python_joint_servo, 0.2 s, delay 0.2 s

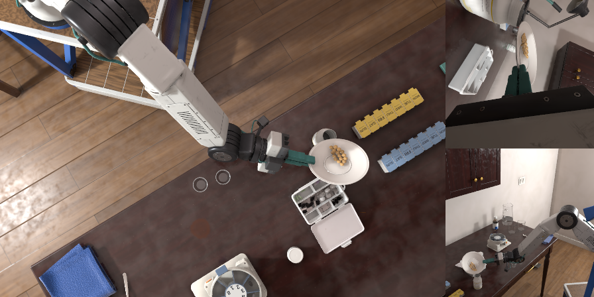R joints -62 50 97 142 54 -105, 519 743 132, -4 99 -14, -56 10 82, 1. Camera 637 552 1159, -9 -3 -100, -24 97 -1
arm.servo_j([-1.085, 0.877, 1.692, 2.487, 0.948, -1.824])
arm.gripper.move(0.001)

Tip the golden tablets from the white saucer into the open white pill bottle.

arm.servo_j([-1.098, 0.880, 1.723, 2.562, 1.042, -2.037])
arm.gripper.move(0.000)
